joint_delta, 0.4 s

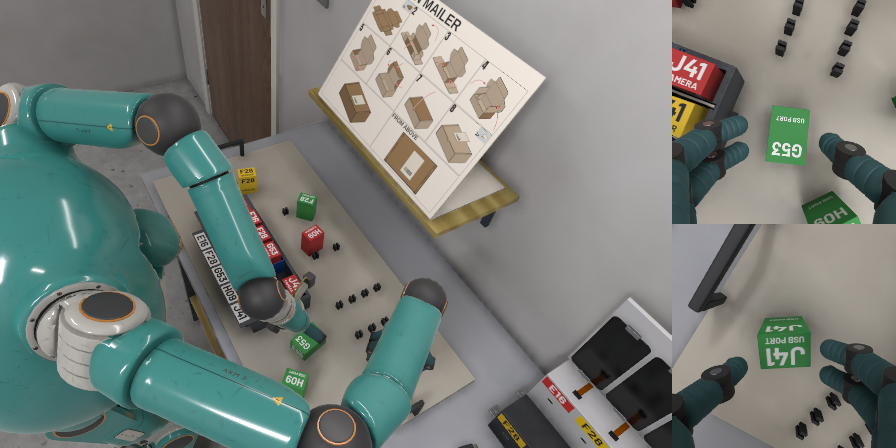R joints 79 78 -76 94 94 -76 -98, 483 -367 94, 0 1 -100, -65 76 1, 57, tips 0 -38 145, 12 36 147, -12 36 147. L joints 144 -15 -117 75 -64 54 34, 363 -212 104, 44 11 -89, 31 -95 4, 55, tips 0 36 145, 12 -36 146, -12 -36 147. Torso joints 472. Base. Camera 92 -623 990, 40 52 -76, 85 -51 10

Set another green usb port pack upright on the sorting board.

R500501499503496501506499t500500500i500500500m500500500 L499470509465495521469501t500500500i500500500m500500500 B500500500
